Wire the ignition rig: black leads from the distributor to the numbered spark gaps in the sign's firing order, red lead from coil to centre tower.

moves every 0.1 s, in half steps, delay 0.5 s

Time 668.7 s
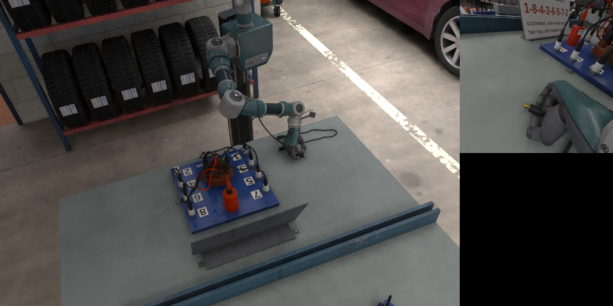C543 R554826589535590473439500421013t517527606i518567608m506543573r490540566l478539560e480753602

Ri501495500
Rt500497500i500495500
Ri500495500
Rt501502499i501497499
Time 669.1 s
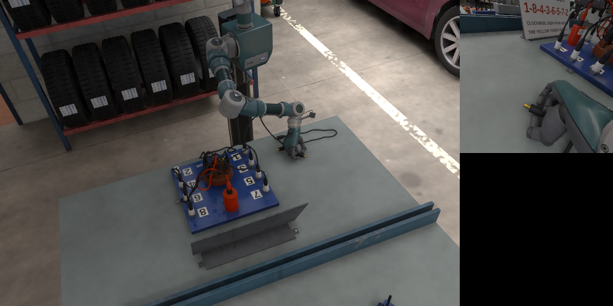C543 R554826589535590473439500421013t517527606i518566608m506543572r490540566l478539560e480753602

Rt502511496i502491495m500501500r500500498l501501498
Rt502518492i503486491m500500498r500500497l501501497
Rt502518491i503484490m500500497
R501498504500500500500t502518491i503484490m500500497r500500497l501500498
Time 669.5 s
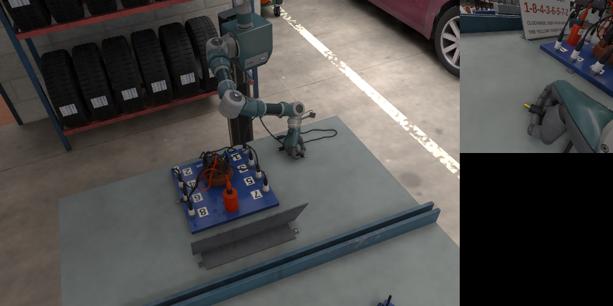C543 R554826589535590473439500421006t517530607i518560608m507543572r490540566l478539560e480753602

R501492504m500500497r500500497l501500498
R500480502m500500497l500500498
R499468502i503483490m500500497r500500497l500500498
R499456502
